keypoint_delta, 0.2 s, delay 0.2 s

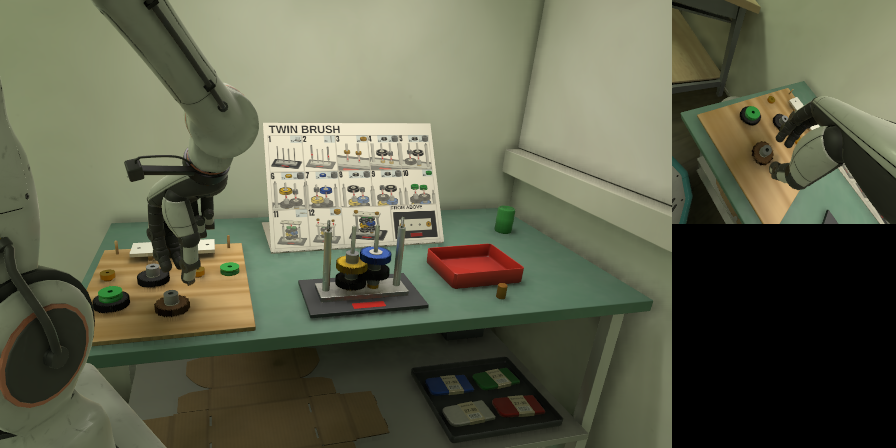R -242 366 731, 2 100 0, -64 1 77, 40, tips 22 36 176, 34 97 178, 9 97 178, -14 57 94, -30 55 85. Base. Camera 459, 2 36 93, 100 -5 0

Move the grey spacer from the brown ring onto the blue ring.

R484523494499501499494499507t501499500i500500500m500500500r500500500l500500500 B500500500
